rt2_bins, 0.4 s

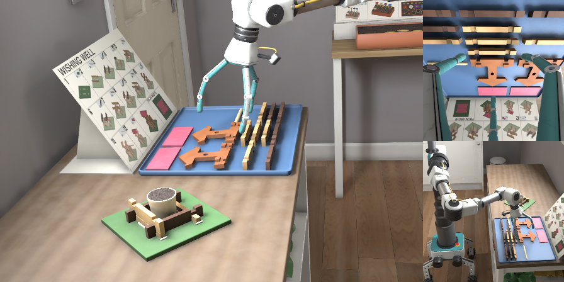R 569 -436 867, 26 0 -97, 49 86 13, 147, tips 0 -80 199, 69 40 200, -69 40 200. Base. Camera 315 948 1383, 20 -90 -38, -98 -18 -10

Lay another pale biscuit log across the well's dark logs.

0 128 128 127 128 128 128 40 128 128 128 128 128 128 128 128 128 128 128 128
